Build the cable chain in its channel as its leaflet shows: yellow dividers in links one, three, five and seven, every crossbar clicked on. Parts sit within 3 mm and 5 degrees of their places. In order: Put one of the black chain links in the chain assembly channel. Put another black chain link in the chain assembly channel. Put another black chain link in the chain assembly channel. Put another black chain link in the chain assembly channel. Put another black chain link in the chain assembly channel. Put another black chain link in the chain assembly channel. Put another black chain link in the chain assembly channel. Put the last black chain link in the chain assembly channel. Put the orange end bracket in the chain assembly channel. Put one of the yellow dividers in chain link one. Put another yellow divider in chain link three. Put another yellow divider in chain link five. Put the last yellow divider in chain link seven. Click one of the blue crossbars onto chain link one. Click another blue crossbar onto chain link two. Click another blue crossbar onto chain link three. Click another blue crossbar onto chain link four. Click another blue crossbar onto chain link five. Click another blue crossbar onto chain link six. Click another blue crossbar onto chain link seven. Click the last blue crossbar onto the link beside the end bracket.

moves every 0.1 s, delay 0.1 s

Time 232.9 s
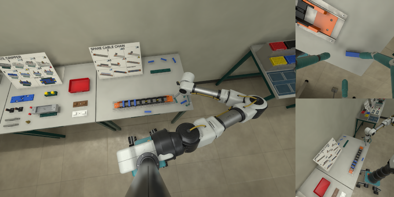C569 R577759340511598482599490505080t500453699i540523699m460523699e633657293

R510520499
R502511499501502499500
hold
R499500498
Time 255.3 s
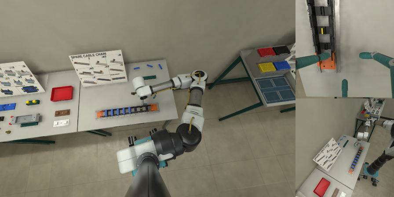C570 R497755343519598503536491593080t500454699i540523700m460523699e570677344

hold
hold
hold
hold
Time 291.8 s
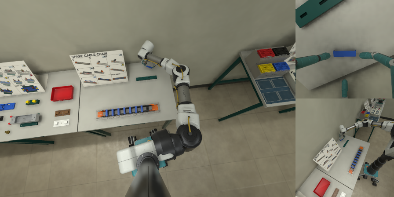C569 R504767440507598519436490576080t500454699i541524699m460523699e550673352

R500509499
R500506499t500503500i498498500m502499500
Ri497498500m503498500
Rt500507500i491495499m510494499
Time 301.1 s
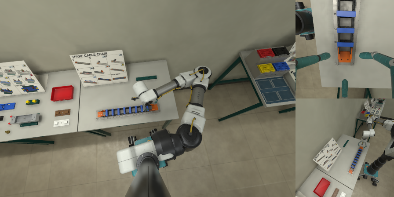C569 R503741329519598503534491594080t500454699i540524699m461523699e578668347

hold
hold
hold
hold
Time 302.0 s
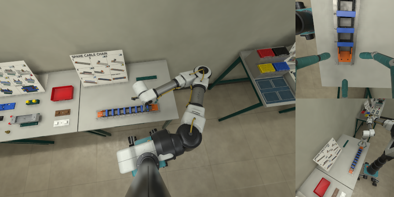C569 R503740329519598503534491594080t500454699i540524699m461523699e578668347

done
